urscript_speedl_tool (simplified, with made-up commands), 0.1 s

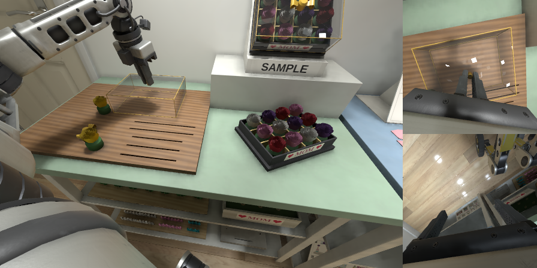R 401 248 -122, 0 100 0, -85 0 53, 110. L -177 233 516, 11 98 17, 85 0 -53, 11. Base. Head 32 42. Camera 342, 0 68 74, 100 0 0

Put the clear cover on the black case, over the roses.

right: speedl(in_tool([0.000, 0.000, 0.000, 0.00, 0.00, 0.00]), a=5)
right: rq_move(0)
left: speedl(in_tool([-0.006, 0.099, -0.103, 0.02, -0.03, -0.09]), a=5)
left: rq_move(254)
set_base([0.000, 0.000, 0.00])
set_head([0.00, 0.00])
